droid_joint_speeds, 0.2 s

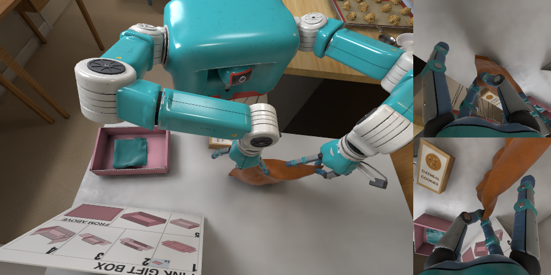R joints 115 40 -90 97 114 -79 105, 433 -58 945, 0 0 -100, 87 -49 0, 0, tips 0 -4 124, 83 0 119, 0 3 127, -75 0 122. L joints 99 47 -68 88 102 -99 -135, 496 146 980, 0 0 -100, 95 -32 0, 0, tips 0 4 124, 75 0 122, 0 -7 124, -83 0 119. Torso joints 335. Base. Camera 606 -216 1488, -45 13 -88, 19 98 5

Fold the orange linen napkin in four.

[-0.09, -0.01, -0.04, -0.07, -0.08, 0.04, -0.08, 1.00, 0.000, 0.000, 0.000, 0.000, 0.000, 0.000, 0.000, 0.000, 0.000, 0.000, 0.000, 0.000, -0.05, -0.11, -0.04, -0.16, -0.09, 0.06, -0.09, 1.00, 0.000, 0.000, 0.000, 0.000, 0.000, 0.000, 0.000, 0.000, 0.000, 0.000, 0.000, 0.000, 0.000, 0.000, 0.000, 0.00]
